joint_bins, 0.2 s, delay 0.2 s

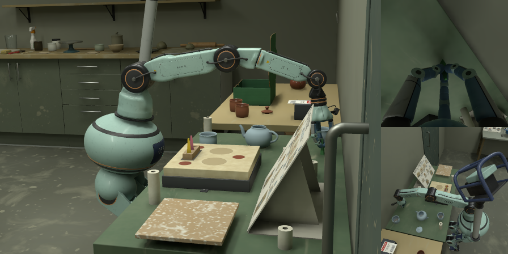R joints -1 63 37 -8 64 78, 701 -16 803, 12 -12 -99, 28 -95 15, 2, tips 0 -9 146, 7 4 147, -9 5 147. Torso joints 213. Base. Camera 681 -2031 1362, -24 94 -24, 97 24 -3

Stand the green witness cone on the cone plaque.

128 124 127 128 132 127 0 128 128 128 129 128 129 128 128 128 128 128 128 128
